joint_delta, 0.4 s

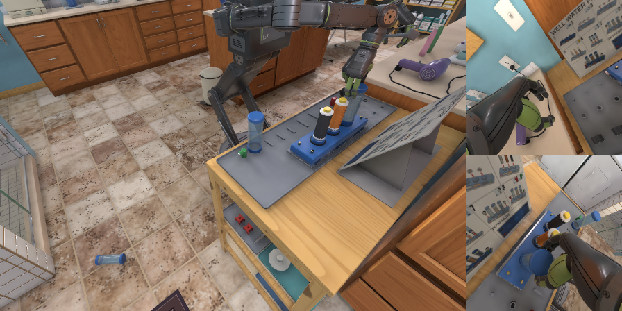R joints 103 2 -104 61 -85 100 -38, 553 -14 977, 1 30 -95, 7 -95 -30, 52, tips 11 12 124, 25 79 125, 7 78 125, -10 43 56, -22 42 51. L joints 103 71 -87 113 74 -73 43, 495 322 1048, 4 0 -100, -100 0 -4, 41, tips 15 -19 124, 23 -74 126, 6 -75 126, -10 -40 66, -22 -39 60. Torso joints 386. Base. Camera 862 -816 1379, -57 42 -70, 62 78 -3

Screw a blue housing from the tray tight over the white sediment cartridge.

R497497504484509505506498t500499500i500501500m501501500r500499500l501499500 L500499500499500500500499t500501500i500499500m500500500r500500500l500500499 B500500500
